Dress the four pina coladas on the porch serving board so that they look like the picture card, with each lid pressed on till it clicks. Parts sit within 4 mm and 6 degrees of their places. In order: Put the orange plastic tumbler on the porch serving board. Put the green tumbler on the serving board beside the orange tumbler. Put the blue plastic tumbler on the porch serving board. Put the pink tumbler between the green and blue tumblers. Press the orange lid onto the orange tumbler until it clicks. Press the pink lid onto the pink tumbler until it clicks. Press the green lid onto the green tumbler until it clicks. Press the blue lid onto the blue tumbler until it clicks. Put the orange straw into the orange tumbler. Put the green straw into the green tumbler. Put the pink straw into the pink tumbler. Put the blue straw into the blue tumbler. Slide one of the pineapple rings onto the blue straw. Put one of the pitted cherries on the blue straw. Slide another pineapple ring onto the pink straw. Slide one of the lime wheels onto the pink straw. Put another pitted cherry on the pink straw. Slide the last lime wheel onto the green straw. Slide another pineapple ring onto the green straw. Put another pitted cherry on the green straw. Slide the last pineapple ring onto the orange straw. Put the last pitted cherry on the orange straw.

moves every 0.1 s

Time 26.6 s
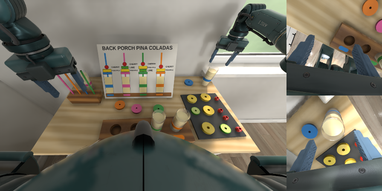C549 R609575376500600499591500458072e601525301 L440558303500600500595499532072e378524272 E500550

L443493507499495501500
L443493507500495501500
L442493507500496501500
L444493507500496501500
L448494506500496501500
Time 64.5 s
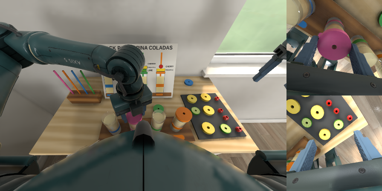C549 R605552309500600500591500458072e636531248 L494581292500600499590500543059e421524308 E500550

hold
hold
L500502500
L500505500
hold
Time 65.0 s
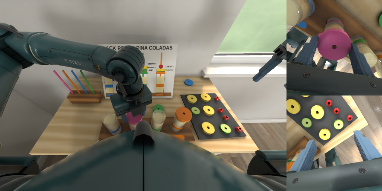C549 R605552309500600500591500458072e636531248 L494582292500600500590500543059e421524309 E500550

hold
hold
L500500500500500500516
hold
hold
hold
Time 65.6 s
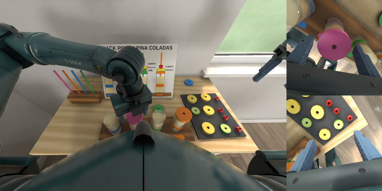C549 R605552309500600500591500458072e636531248 L494582292500600500590500543075e421524309 E500550

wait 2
L500497500
L500491500
L503483503500498500500
L508476508500496500500e505485499
L517479517500494500500e515485501
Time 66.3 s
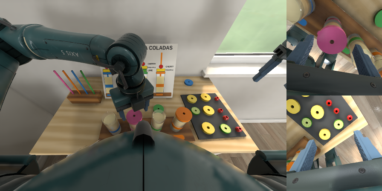C549 R605552309500600500591500458072e636531248 L496575294500600500589500545075e422520308 E500550

L528489528500491500500
L535501534500489500500
L537510537500488500500
L536519536501487500500
L533528533501486500500
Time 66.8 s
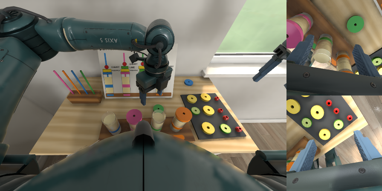C549 R605552309500600500591500458072e636531248 L513576311499600499578501562075e438521312 E500550

L529536529501486499500
L523544523501486499500
L515548516501487500500
L509547509500489500500
L505539504500492499500
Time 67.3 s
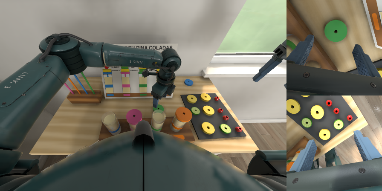C549 R605552309500600500591500458072e636531248 L524598322499600499561501579075e450533313 E500550

L502527501501495499500
L500515501
hold
hold
hold
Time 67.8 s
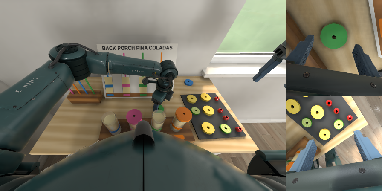C549 R605552309500600500591500458072e636531248 L525606322500600500557500582075e451537313 E500550

L500505500
L500511500
L500519499
L499523499
L500520500
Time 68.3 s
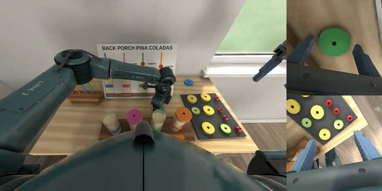C549 R605552309500600500591500458072e636531248 L524614322500600500557500582075e451541313 E500550

L500513500
L500507500
hold
L500500500
hold
L500500500500500500474
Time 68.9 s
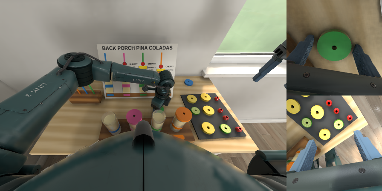C549 R605552309500600500591500458072e636531248 L524617322500600500557500582075e452543313 E500550

hold
hold
hold
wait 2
L500499500
L500494500500501500500
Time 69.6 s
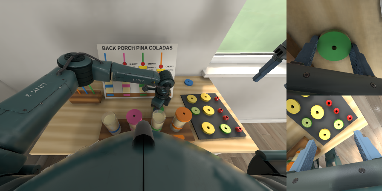C549 R605552309500600500591500458072e636531248 L524616322500600500557500582059e452543313 E500550

L500486500500503500500
L500473499500506500500
L500462497500509500500
L501453494500513500500
L502449489499515501500
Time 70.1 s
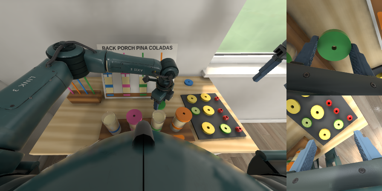C549 R605552309500600500591500458072e636531248 L525601321501600501568499573059e450534313 E500550

L502449483499517501500
L503453477500518500500
L503461475500518500500
L503470475499516500500
L503481480499511500500
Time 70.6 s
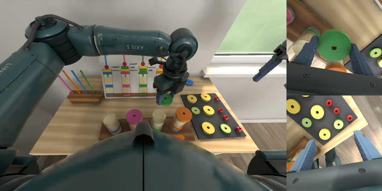C549 R605552309500600500591500458072e636531249 L526578309500600500588500548059e450522312 E500550

L502490487500507500500
L500495494
hold
L500500500
hold
hold
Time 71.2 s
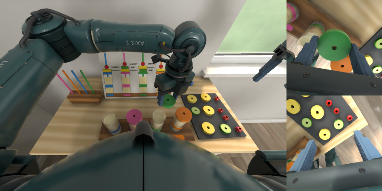C549 R605552309500600500591500458072e636531248 L526575306500600500590500543059e451521312 E500550

hold
L496501494e498495499
L491501487e494495499
L485502480
L482502475
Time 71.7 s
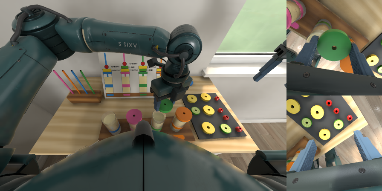C549 R605552309500600500591500458072e636531249 L522575299500600500590500543059e448519312 E500550

L485503478
L490504485
L495507492
L498510497
L499511499
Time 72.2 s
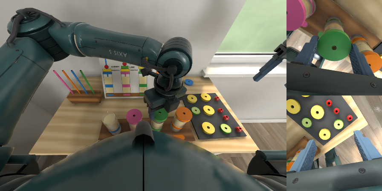C549 R605552309500600500591500458072e636531249 L518579293500600500590500543059e445520312 E500550

L500510500
L500506500
hold
hold
L500502500
L500504500
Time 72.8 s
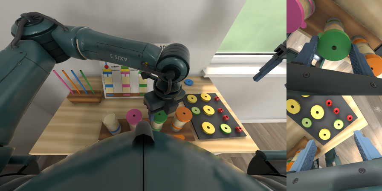C549 R605552309500600500591500458072e636531249 L518581293500600500590500543059e445522312 E500550

L500505500
L500505500
L500505500
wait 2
L500503500
L500500500
L500497500
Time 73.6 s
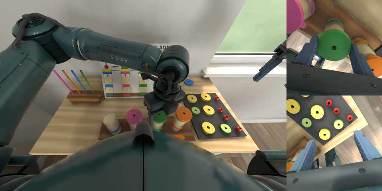C549 R605552309500600500591500458072e636531249 L518582293500600500590500543059e445522312 E500550

L500495500
L500495500
hold
hold
hold
L500502500
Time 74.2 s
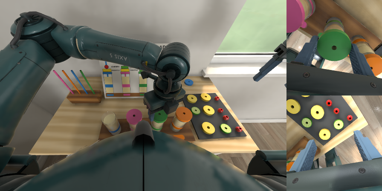C549 R605552309500600500591500458072e636531249 L518580293500600500590500543059e445522312 E500550

L500504500
L500503500
hold
hold
L500500500500500500516
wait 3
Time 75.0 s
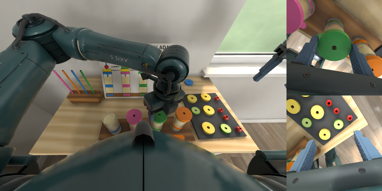C549 R605552309500600500591500458072e636531249 L518582293500600500590500543059e445522312 E500550

hold
hold
hold
hold
R499502503500501500505 L500497500
R498505507e499497503 L500491500
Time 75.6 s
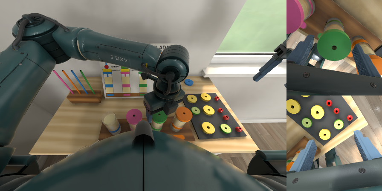C549 R605552309500600500591500458076e636530249 L518581293500600500590500543075e445522312 E500550

R496511515e498495508 L496482501
R493517525e496494517 L488474502
R489523534 L475472503500500500503
R487527539 L461477505
R487529542500500500503 L451484506500500501495
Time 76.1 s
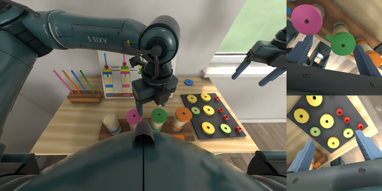C549 R600562323500600500591500458077e634528259 L508569295500600500590500543078e433517310 E500550

R487529543 L448489506
R487529542501500500494 L447491506
R487529542 L447492506499500500500
R487529542e480501535 L447493506e447505473
R487529543 L447493507e448505468
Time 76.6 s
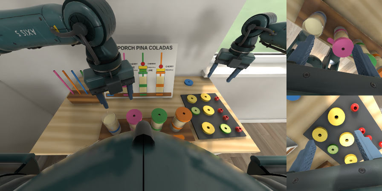C549 R593578346500600499590500457074e625529278 L480564298501600500590499543073e404519300 E500550

R487529543 L447492507e453507465
R487530543 L446492506e457510462
R487529543 L446492506e462510460
R487529542 L447493506e466511459
R488530539 L447492507e471511459
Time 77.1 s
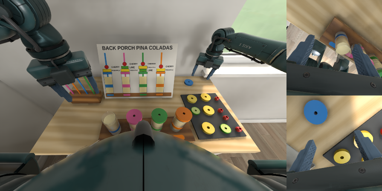C549 R586594368500600500591500457074e609534297 L451560302501600500590499543073e381524278 E500550

R490530534 L447492507e476508459
R493526524 L448492506
R496520512 L448492506
R499513504 L447493506
L447492506
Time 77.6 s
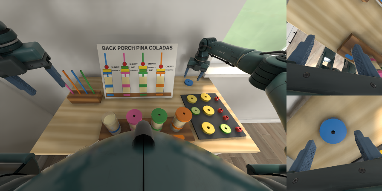C549 R582606379500600500591500457074e595540305 L423556305501600500590499543073e371529257 E500550

L450492506
L454493506
L463495505499500501500
L475497504
L487498503
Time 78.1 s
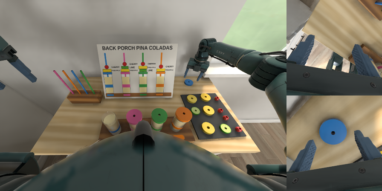C549 R582607379500600500591500458074e596541305 L401552308500600499590500543073e369531248 E500550

hold
hold
hold
R499505501
R499510501
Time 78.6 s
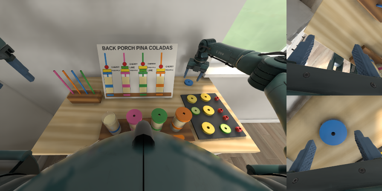C549 R582608379500600500590500457074e595541305 L400552308500600500590500543073e369531248 E500550

R498517501
R499521501
R499519500
R500513500
R500506500
